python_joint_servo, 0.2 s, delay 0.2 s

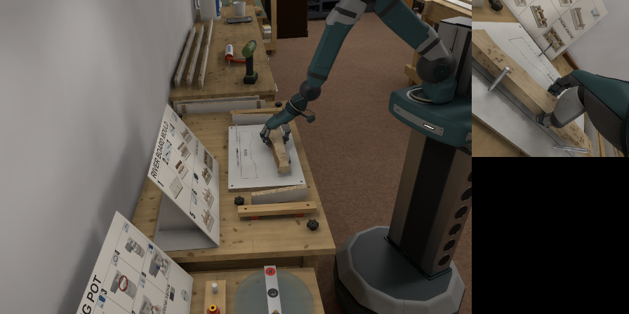R joints 29 38 122 -19 -12, 510 -243 14, -3 -13 -99, 94 -33 2, 45, tips 15 16 124, 23 75 125, 7 78 125. Torso joints 714. Base. Camera 1061 827 732, -28 -79 -54, -92 38 -7
arm.servo_j([0.509, 0.662, 2.136, -0.333, -0.212])
arm.gripper.move(0.045)
arm.move_thumb(0.015, 0.016, 0.124)
arm.move_index(0.023, 0.075, 0.125)
arm.move_middle(0.007, 0.078, 0.125)
torso.move(0.714)
base.move(0.000, 0.000, 0.000)

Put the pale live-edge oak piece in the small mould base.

arm.servo_j([0.509, 0.672, 2.139, -0.349, -0.212])
arm.gripper.move(0.030)
arm.move_thumb(0.017, 0.043, 0.118)
arm.move_index(0.023, 0.062, 0.123)
arm.move_middle(0.006, 0.066, 0.122)
